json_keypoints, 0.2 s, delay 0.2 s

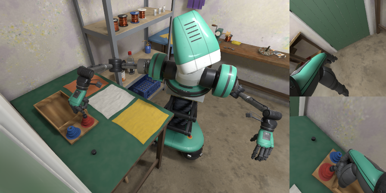R 578 -479 883, 0 -1 -100, 99 -13 0, 0, tips 21 45 80, 17 47 124, 6 44 74, -10 40 66, -22 39 60. L 311 459 685, 0 0 -100, -100 0 0, 96, tips 15 12 123, 21 -106 124, 4 -106 125, -13 -107 122, -28 -104 102. Base. Camera 930 43 1488, -67 -29 -68, -39 92 -1
{"right": {"points": [578.0, -478.3, 1003.0, 568.3, -477.7, 882.9, 588.1, -480.2, 883.0], "thumb": [21.2, 44.6, 80.1], "index": [17.4, 47.2, 124.3], "middle": [5.9, 43.5, 74.1], "ring": [-9.7, 40.1, 66.3], "little": [-22.0, 39.1, 60.0]}, "left": {"points": [311.5, 459.0, 804.5, 253.3, 459.2, 684.6, 369.3, 459.2, 684.5], "thumb": [15.0, 12.0, 123.1], "index": [21.1, -105.6, 124.2], "middle": [4.0, -106.2, 125.3], "ring": [-12.6, -106.9, 121.5], "little": [-28.2, -104.4, 102.2]}, "base": [0.0, 0.0, 0.000]}

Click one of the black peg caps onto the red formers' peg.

{"right": {"points": [577.4, -478.7, 997.2, 567.6, -477.7, 877.2, 587.4, -480.3, 877.2], "thumb": [21.6, 44.8, 80.6], "index": [17.2, 47.6, 125.0], "middle": [5.8, 42.9, 74.6], "ring": [-9.7, 40.1, 66.1], "little": [-22.0, 38.5, 60.4]}, "left": {"points": [311.5, 459.1, 804.4, 253.4, 459.3, 684.5, 369.4, 459.2, 684.4]}}
